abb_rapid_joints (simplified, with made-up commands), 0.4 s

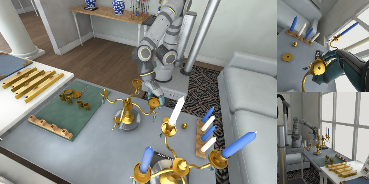R joints 52 -4 38 126 46 55 -101, 394 23 219, 1 -3 -100, 50 86 -2, 48, tips 13 9 104, 21 70 105, 5 70 105. Torso joints 526. Base. Camera 791 60 656, -69 -20 -70, -34 94 7
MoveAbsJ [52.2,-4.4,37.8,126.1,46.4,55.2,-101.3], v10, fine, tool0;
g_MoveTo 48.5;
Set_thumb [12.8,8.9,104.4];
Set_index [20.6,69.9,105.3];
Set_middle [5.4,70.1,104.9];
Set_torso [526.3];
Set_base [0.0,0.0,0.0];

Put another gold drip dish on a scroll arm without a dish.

MoveAbsJ [51.7,-0.6,37.9,127.9,46.6,50.6,-103.9], v50, fine, tool0;
g_MoveTo 34.0;
Set_thumb [12.9,19.9,103.5];
Set_index [20.0,63.8,105.1];
Set_middle [5.4,64.4,104.1];
Set_base [-0.1,0.0,0.0];
